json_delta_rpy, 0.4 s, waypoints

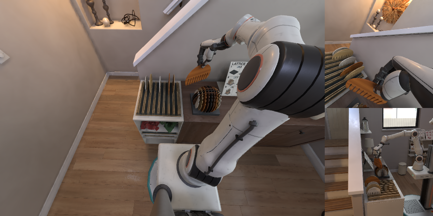R 658 -87 362, 5 3 -100, 92 38 5, 0, tips 21 54 176, 34 75 178, 9 76 177, -14 61 79, -31 60 72. Base. Camera 11 158 811, 54 2 -84, 3 -100 0

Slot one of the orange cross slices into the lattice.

{"arm": {"position": {"x": -33.1, "y": -110.0, "z": -6.9}, "rotation": {"roll": 0.2, "pitch": 0.4, "yaw": -24.1}, "thumb": {"thumb_x": 2.1, "thumb_y": 13.1, "thumb_z": -4.5}, "index": {"index_x": -1.7, "index_y": -6.9, "index_z": -3.1}, "middle": {"middle_x": -0.6, "middle_y": -5.8, "middle_z": -2.8}, "ring": {"ring_x": -0.2, "ring_y": 0.4, "ring_z": -0.4}, "little": {"little_x": 0.8, "little_y": -0.3, "little_z": 0.8}}}
